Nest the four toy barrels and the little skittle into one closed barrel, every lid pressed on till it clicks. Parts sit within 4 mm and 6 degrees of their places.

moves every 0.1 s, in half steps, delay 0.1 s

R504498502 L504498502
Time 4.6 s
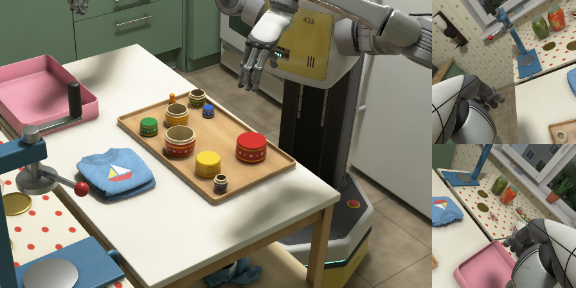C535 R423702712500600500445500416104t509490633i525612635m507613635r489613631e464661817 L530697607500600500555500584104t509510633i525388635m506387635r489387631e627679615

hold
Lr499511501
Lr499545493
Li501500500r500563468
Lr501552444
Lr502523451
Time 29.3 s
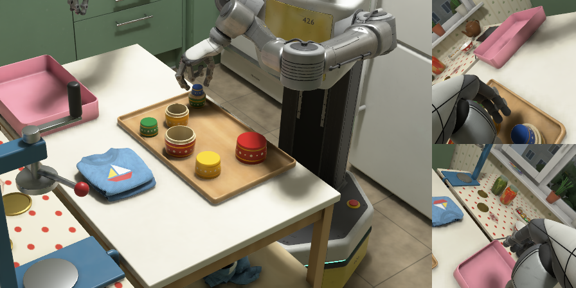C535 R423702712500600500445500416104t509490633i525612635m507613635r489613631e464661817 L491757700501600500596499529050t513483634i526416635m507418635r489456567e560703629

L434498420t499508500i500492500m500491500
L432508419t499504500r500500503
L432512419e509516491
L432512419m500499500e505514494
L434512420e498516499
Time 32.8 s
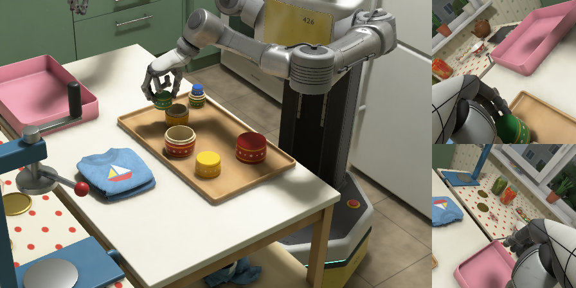C535 R423702712501600500445500416104t509490633i525612635m507613635r489613631e464661817 L475754682499600500596501529039t514477634i526422635m506422635r489453560e564703626

L568486581t502471491
L568488581t502470491e483476516
L567488578t502470491
L559492568t502469491
L545500550t502469491
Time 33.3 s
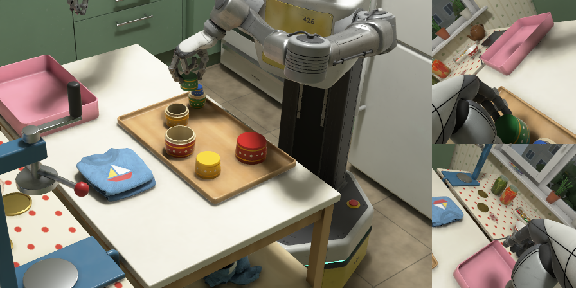C535 R423702712501600500445500416104t509490633i525612635m507613635r489613631e464661817 L492751702499600500596501529039t514477634i526422635m506422635r489453560e560697630

L528504531t502469491
L514502513t502469491
L505500504500498500500t502469491
Lt502469491
Lt502469491
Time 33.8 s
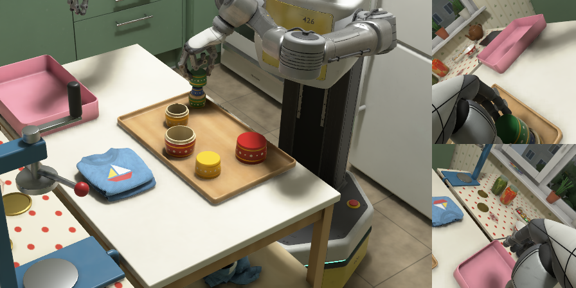C535 R423702712501600500445500416104t509490633i525612635m507613635r489613631e464661817 L495752706500600500595501530039t514477634i526422635m506422635r489453560e558697632

L502504501t502469491
L501516503501500498500t502469491
L499528502t502469491
L500536500t502469491
L502534501t502469491
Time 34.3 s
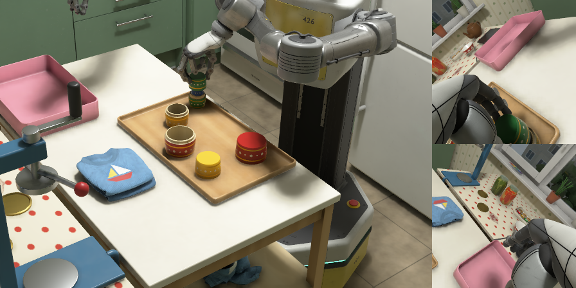C535 R423702712501600500445500416104t509490633i525612635m507613635r489613631e464661817 L494758706501600500595499530039t514477634i526422635m506422635r489453560e557701632

L504524502t502469491
L504518502t502469491
L503518499t502469491
L503518499t502469491i497517496m501515495
L502518501t502469491
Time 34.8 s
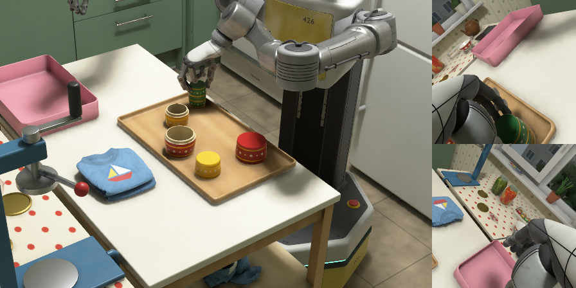C535 R423702712500600500445500416104t509490633i525612635m507613635r489613631e464661817 L495762706500600500595500530039t514478634i526422635m507422635r489453560e556705632

L502522501t502468490
L503524499t503467490m499516495
Lt503465490i498517496m499517495
Lt504463488i498519495m499518494
L504516500t504462488
L504506500t504462488
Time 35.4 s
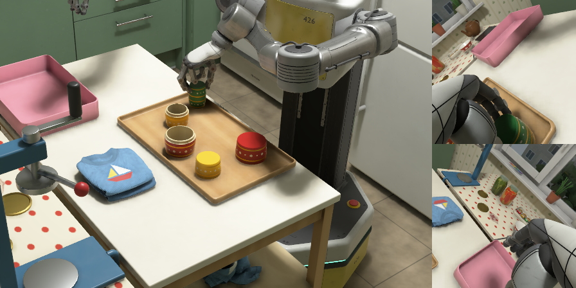C535 R423702712500600500445500416104t509490633i525612635m507613635r489613631e464661817 L494763706500600500595500530039t514478634i527423635m506423634r489453560e556706632

L504490500t504462488
L504468500t504462487e504474500
L499444493t504463488i497518495e513456495
L491430478t503465489m500517494
L478436457t503466490i497517496
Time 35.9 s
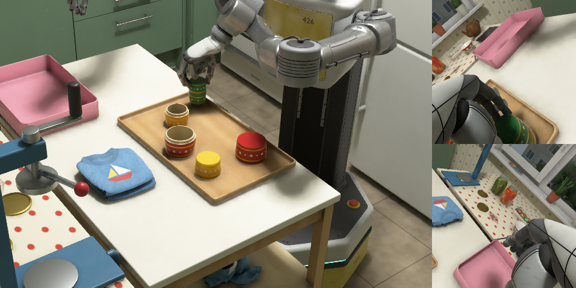C535 R423702712500600500445500416104t509490633i525612635m507613635r489613631e464661817 L493753704500600500595500530039t514478634i526423635m506423635r489453560e559698631

L465458433500502500500t503467490m500516495
L459480419t503467490i498516496
L460490417t503468491
L465496428t503469491m500515495
L476502449t503469491i498515496
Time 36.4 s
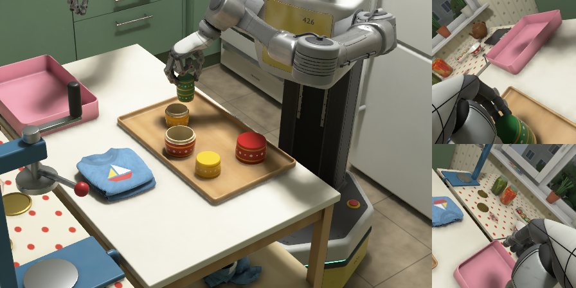C535 R423702712501600500445500416104t509490633i525612635m507613635r489613631e464661817 L484747686501600500596499529039t514478634i526423635m506423635r489453560e568698625

L486504469t503470491
Lt503470492
Lt503470492
Lt503470491
Lt503469491
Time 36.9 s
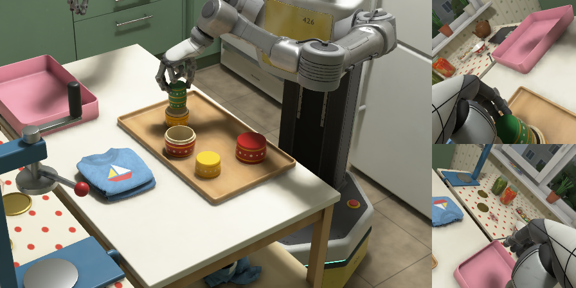C535 R423702712501600500445500416104t509490633i525612635m507613635r489613631e464661817 L481748680501600500596499529039t514478634i527423635m507423635r489453560e569700624

Lt503469491
L501504498t503469491i497515496e500498500
L499512497499500502500t503469491
L499520497t503469491
L502528501t503468491
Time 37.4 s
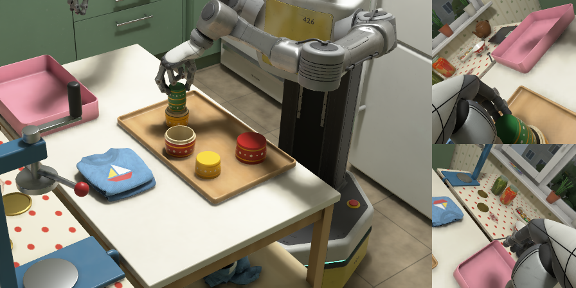C535 R423702712501600500445500416104t509490633i525612635m507613635r489613631e464661817 L480751680500600500596500529039t514478634i526423635m506423635r489453560e569701623

L504536502t503468491i498516496m500516495
L504542502t503468491
L502538501t503468491
L502528501t503468491
L502514501t503469491i498515496
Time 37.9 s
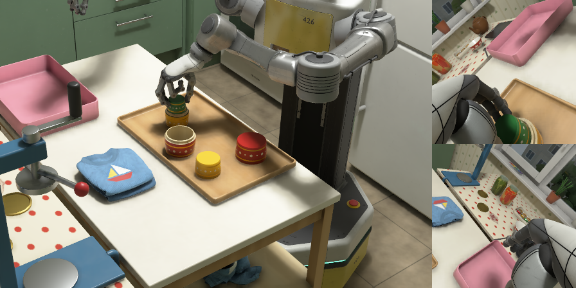C535 R423702712501600500445500416104t509490633i525612635m507613635r489613631e464661817 L480761680500600500596500529039t514478634i526423635m507423635r489453560e568708623

Lt503469491
Lt503469491
Lt503469491
Lt503469491
Lt501484497i499507499m500508498
Lt500499500i500500501m500501500
L504500500501500498500t500501500i500499500m500499500
hold
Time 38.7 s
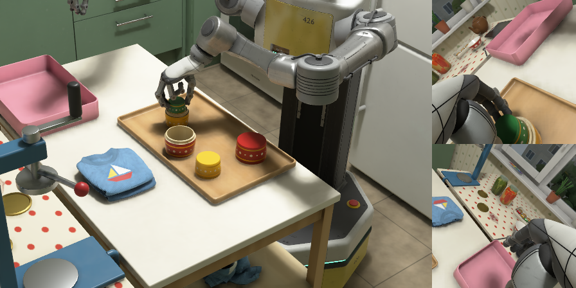C535 R423702712501600500445500416104t509490633i525612635m507613635r489613631e464661817 L480761680500600500596500529042t513480634i527422636m507422635r489453560e568708623

L502498501t500500499i500499500m500499500
Li500499500
L503486499t499504500i500495500m500495500r500500501
L504466497t499507501i499493500m500491500r500502505
L513460477t499508501i499490500m500490500r500503507
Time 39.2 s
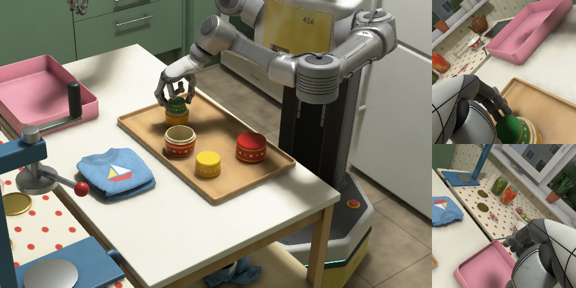C535 R423702712501600500445500416104t509490633i525612635m507613635r489613631e464661817 L480758680501600500596499529052t513485634i527417636m507416635r489454562e568706623

L527474442t499508500i499490500m500490500r500503507e554484470
L538490414t499508500i499489500m500490500r500501506e573496462
L543502403t499509500i499490500m500490500e583506460
L543510401e586510463
L542510402
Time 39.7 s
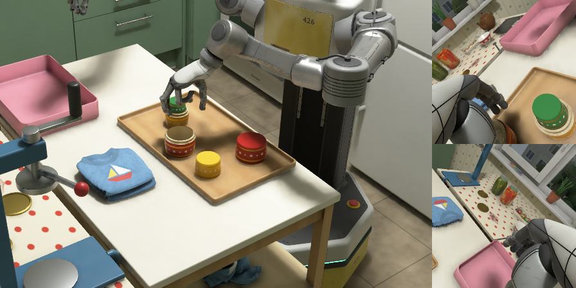C535 R423702712501600500445500416104t509490633i525612635m507613635r489613631e464661817 L489756658500600500596500529081t511497634i525401636m507400635r489457571e587705614

L543510403
L543510403
L542512402
L541512404
L537512418r500500501
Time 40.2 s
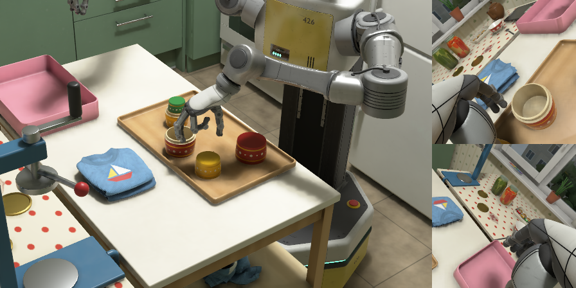C535 R423702712501600500445500416104t509490633i525612635m507613635r489613631e464661817 L500760632501600500596499529082t511498634i525400636m507400635r489456571e608708608

L528514440
L517510464
hold
L504500497
hold
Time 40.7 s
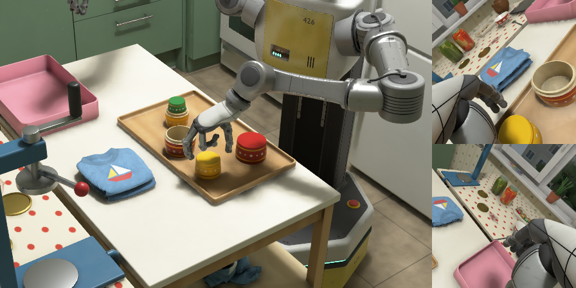C535 R423702712501600500445500416104t509490633i525612635m507613635r489613631e464661817 L504762623501600500596499529082t511498634i525400636m507400635r489457572e614710608

hold
L502510501t500498500i500502500m500503500e498506499
L502524501499500502500t501495500i500505500m500507500e498514499
L502530501t501492500i500508500m500510500e498520499
L504530502t502490500i500510500m500511500e501524498
L504520502t502490500i500510500m500511500e501516498
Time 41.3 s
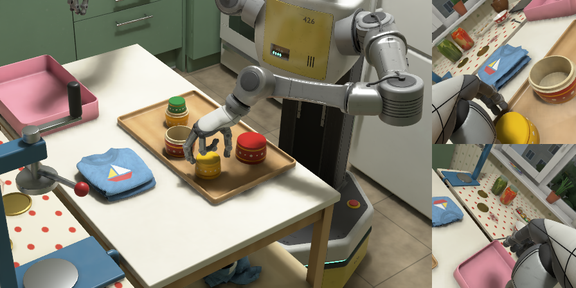C535 R423702712501600500445500416104t509490633i525612635m507613635r489613631e464661817 L503767623500600500596500529068t512492634i525407636m507408635r489457572e614713607

L502510501t502490500i500509500m500505500
Lt500502500i500500499m500500499
L502504501t501487499i500505499m500507498r500500498
Lt502472495i499513498m499514496r500500497
Lt503460490i499519497m499519495r500500497
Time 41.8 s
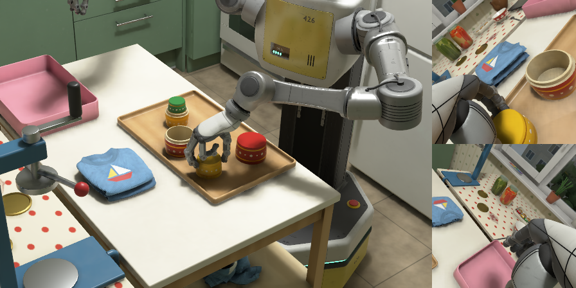C535 R423702712500600500445500416104t509490633i525612635m507613635r489613631e464660817 L503769623500600500596500529057t512487634i526414635m507414635r489456570e614714607

Lt503461491r500500497
Lt503461490i498521497m500521495r500500497
Lt503461490r500500497
L504498502t503463491i498519497m500520496r500499497
L504484502t503466492i498517497m499518496r500499497
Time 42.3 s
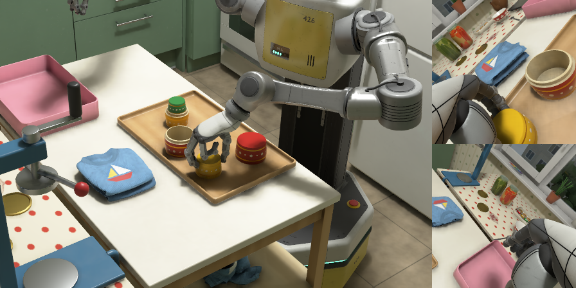C535 R423702712501600500445500416104t509490633i525612635m507613635r489613631e464660817 L503769623500600500596500529055t513486634i526414635m507415635r489456565e614714607

L501464503t502469494i498515498m499516497r500499497
L497438512t502472495i498514498m499514497r500499497
L493422525t502475496i499513499
L482432553t501476496i499512498m500513497r500499498
L472454578t501477496m500512497r500499499e447468510
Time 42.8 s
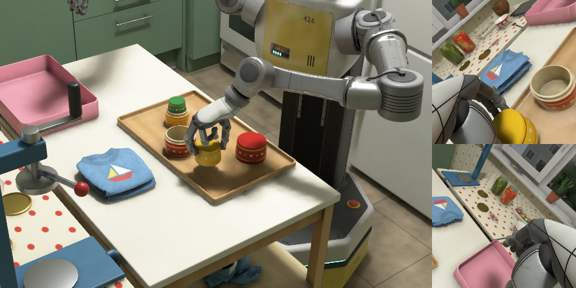C535 R423702712501600500445500416104t509490633i525612635m507613635r489613631e464660817 L502756627500600500596500529056t513486634i526414636m506414636r489455561e611705608

L465472592t501476496m500513497e435480511
L464480596t502472495i498514498m500515496e426482516
L464480596t502468494i498515498m500516496
L465482596502500501500t502467493i498516498
L465482596t502467493
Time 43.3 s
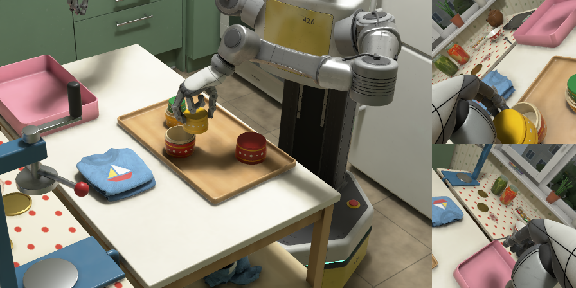C535 R423702712500600500445500416104t509490633i525612635m507613635r489613631e464661817 L491749654500600500596500529056t513486634i525414635m507415635r489454560e592700613

L465482594t502468493
L465482592t502468494
L467486588t502469494
L475498568t502469494i499515498
L485508546t502471494m500515496e460498523
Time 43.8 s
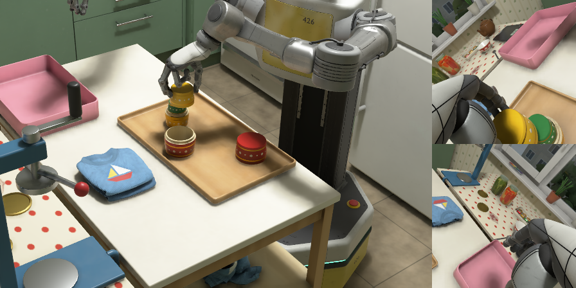C535 R423702712500600500445500416104t509490633i525612635m507613635r489613631e464661817 L483746676500600500596500529056t513486634i525414636m507415635r489454560e572697622

L494508522t502472495i499514498
L501502507t502472495i498513498m499514497
Lt502473495
Lt502473495
L502498501t502473495
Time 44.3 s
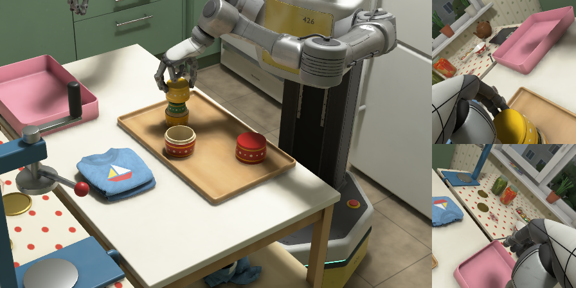C535 R423702712501600500445500416104t509490633i525612635m507613635r489613631e464661817 L481748680500600500596500529056t513486634i525414635m507415635r489454560e570697624

Lt502472495i499514498
L502506501t502471495
L501518498498500499500t502471494m500515496
L499532497t502471495
L501538498t502472495
L502536501t502471495
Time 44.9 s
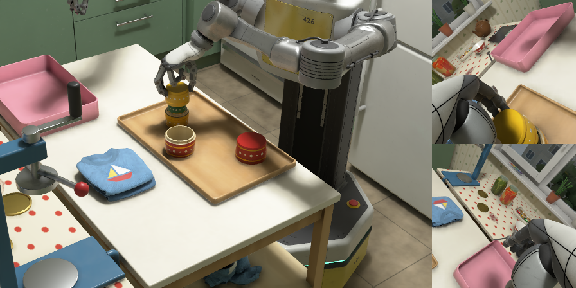C535 R423702712501600500445500416104t509490633i525612635m507613635r489613631e464661817 L480754680500600500596500529056t513486634i526414636m507415635r489454560e569701623

L502526501t502471495
L502518501t502471495
L503516499t502471495
L504518500t502470494
L503518499t502470494i498514498
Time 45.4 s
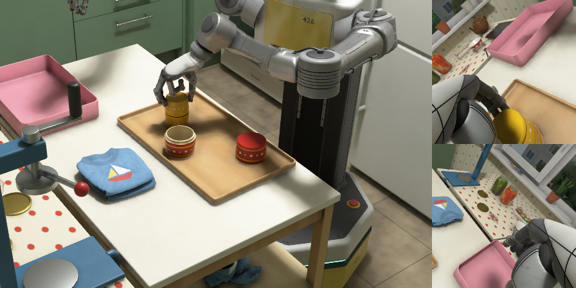C535 R423702712501600500445500416104t509490633i525612635m507613635r489613631e464661817 L480759680500600500596500529056t512487634i526415635m507415635r489454560e568705623

L503522499t502469494
L503522499t502467494i498515498m500515497
L503522499t503466493i499516497m499516496
Lt503465492m499517496
L504516500t503465492
L504506500t503464493i498516498
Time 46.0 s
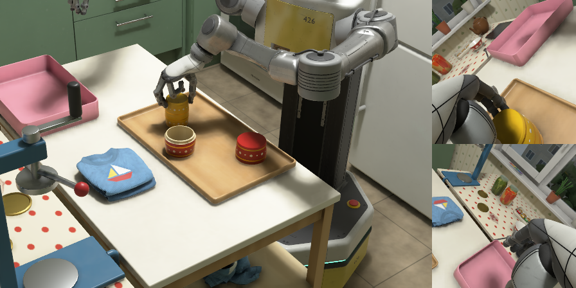C535 R423702712500600500445500416104t509490633i525612635m507613635r489613631e464661817 L480760680500600499596501529055t512487634i526415635m506416634r489454560e568706623

L504486500t503465493
L504462500t503466493i498516498m500516496e503468504
L504434491t502468494i499515498m500515496e513450500
L506414474t502470495i499514498m500514497
L510424447t502472495i499513498
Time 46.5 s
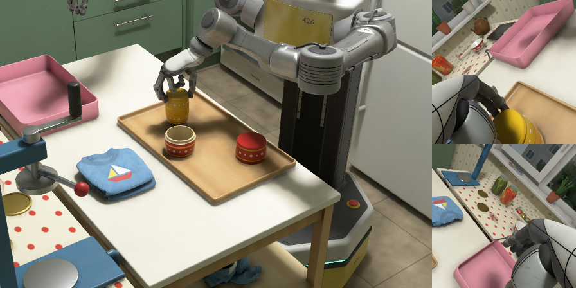C535 R423702712501600500445500416104t509490633i525612635m507613635r489613631e464661817 L481751678500600500596500529056t512487634i526415635m507415635r489454560e571697623

L512456415t502473496m500513497
L514482396t502474496i499512498
L515494394t502474496
L512498408t502473496
L511504430t502471495i498513498m499514496
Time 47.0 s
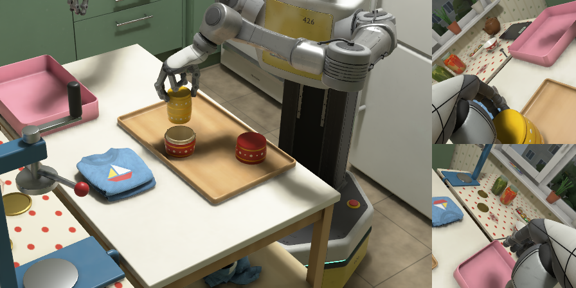C535 R423702712501600500445500416104t509490633i525612635m507613635r489613631e464661817 L483743652500600500596500529056t512487634i526415635m507415635r489454560e586697615

L506504459t503469494i498514498m499515496
L504502482t503469494
Lt503468494i499515498
Lt503468494
Lt503469494
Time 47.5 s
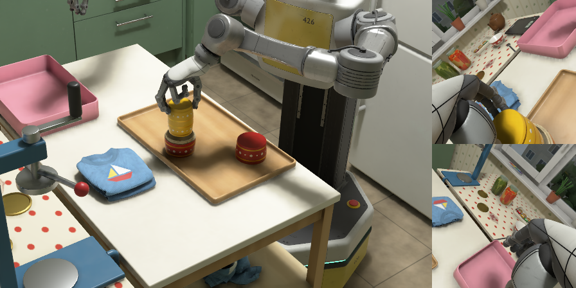C535 R423702712501600500445500416104t509490633i525612635m507613635r489613631e464661817 L484744646500600500596500529056t512487634i526415635m506415635r489454560e589698614

Lt503469494
L502502501t503469494e497498501
L499508502t503469494e498504499
L499518502t503470495i498514498e496514498
L502528501t502470495e496518498
L504538500t502470495
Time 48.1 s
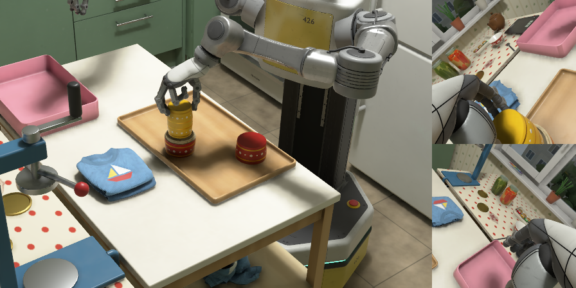C535 R423702712501600500445500416104t509490633i525612635m507613635r489613631e464661817 L483748647500600500596500529056t512487634i525415635m506415635r489454560e589700614

L504550502t502470495i499514498
L504550502t502470495
L504532502t502470495
L504514502t502470495
Lt502470495
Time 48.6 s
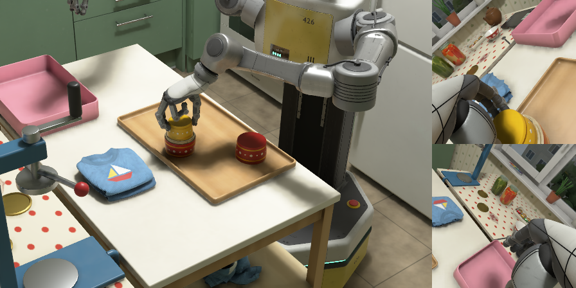C535 R423702712501600500445500416104t509490633i525612635m507613635r489613631e464661817 L484758647500600500596500529056t512487634i526415635m506415635r489454560e588707613

Lt502470494
L503498499t502469494
Lt502469494
Lt502469494i499515498
Lt502476496i499511498m500512497
Lt500492500i500504500m500504500
L502498501502500501500t500501500i500499500m500499500
hold
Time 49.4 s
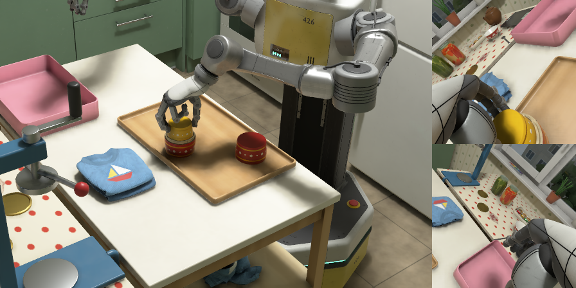C535 R423702712501600500445500416104t509490633i525612635m507613635r489613631e464661817 L484758647500600500596500529058t512489634i526414636m506415635r489454560e588707613

Li500499500m500499500
Lt500500499i500499500m500499500
L502494501t500502500i500497500m500497500
L502478501t499505500i500494500m500493500r500501503
L506458501t499508500i500491500m500491500r500502506
L521442499t499508500i500490500m500489500r501503507
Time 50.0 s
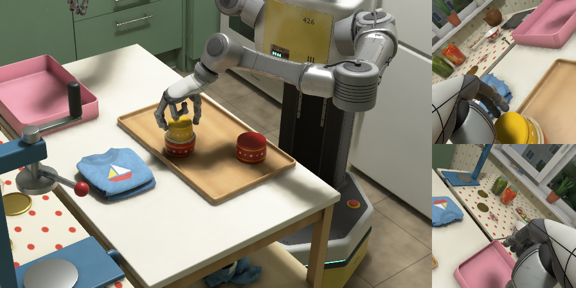C535 R423702712501600500445500416104t509490633i525612635m507613635r489613631e464661817 L484754647500600500596500529071t511495634i526407636m506407635r489455563e589705613

L538438498t499508500i500489500m500489500r500501506
L564466495t499508500i499489500m500489500r500500505e556472489
L588500493t499506500m500492500r500500503
L597522491i500496500
L599530492r500500501
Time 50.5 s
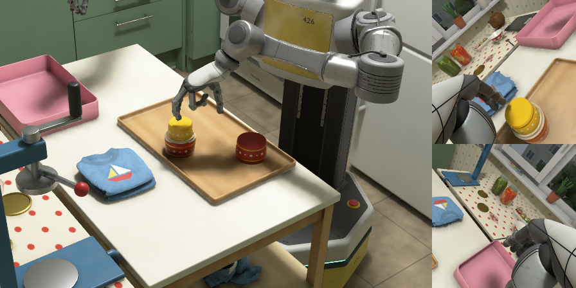C535 R423702712501600500445500416104t509490633i525612635m507613635r489613631e464661817 L504749645499600500596501529098t509506634i526392636m506392635r489457571e606701610

L598532493
L598532493
L594532493
L584530495
Re497500496 L553524505499502497500e537604497
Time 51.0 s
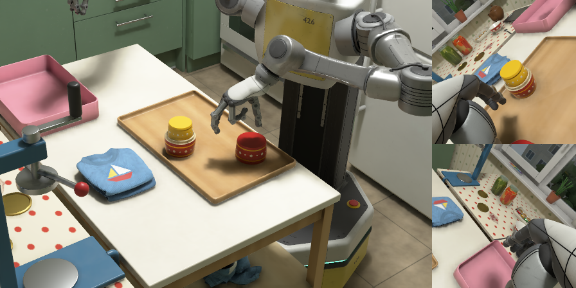C535 R423702712501600500445500416104t509490633i525612635m507613635r489613631e464661817 L526756643499600500596501529098t509506634i526392636m506392635r489456571e630706608

L530514503e496704500
L513508502497504501500e445758527
L519510493500500500500e421762564
L524512491502494496500e416714580
L518508495e449608551
